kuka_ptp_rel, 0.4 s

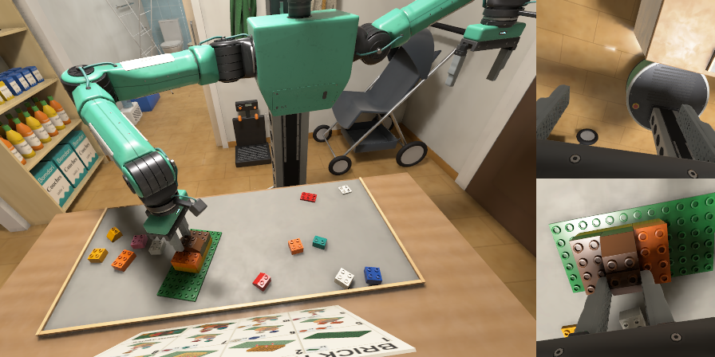R joints 96 68 -107 102 -90 78 -37, 555 -429 77, 1 0 -100, 94 -34 1, 30. L joints -7 116 25 125 -59 88 -138, 397 369 320, 0 0 -100, 0 -100 0, 110. Torso joints 610. Base. Camera 954 -251 567, -76 9 -65, 17 98 -7

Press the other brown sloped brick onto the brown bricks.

R: PTP_REL {A1 -1.16, A2 -0.06, A3 -0.24, A4 -0.08, A5 -0.66, A6 -1.20, A7 0.12}
R: GRIP(18.3)
L: PTP_REL {A1 -0.11, A2 0.09, A3 0.04, A4 -0.05, A5 0.02, A6 -0.07, A7 -0.01}
